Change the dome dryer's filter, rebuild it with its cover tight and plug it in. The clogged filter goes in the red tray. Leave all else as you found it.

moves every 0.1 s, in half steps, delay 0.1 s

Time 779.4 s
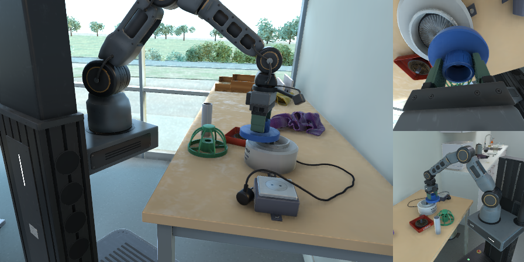C520 R555567445499600500456499410054e483476458

R540508516500494498500
R517506506
hold
hold
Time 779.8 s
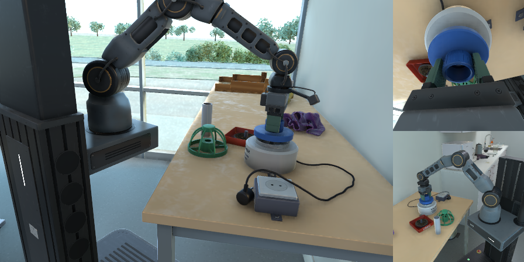C520 R565568450500600500460500408054e489481459

hold
R498510500
R498522500
R498528500
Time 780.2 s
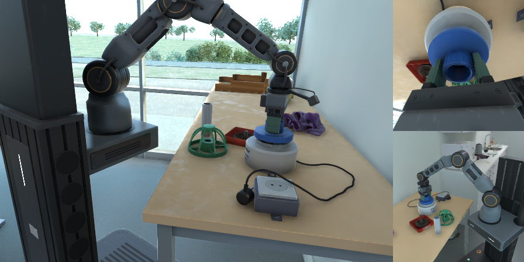C520 R565570450500600500460500408054e490481459

R500524500
R500512500
R500506500
hold
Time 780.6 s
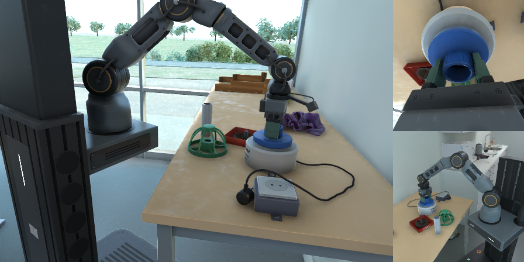C520 R565573450500600500460500408054e491483459

hold
R500506500500516500500
R500506500500536500500
R500506500500568500500
R500506500500596500500
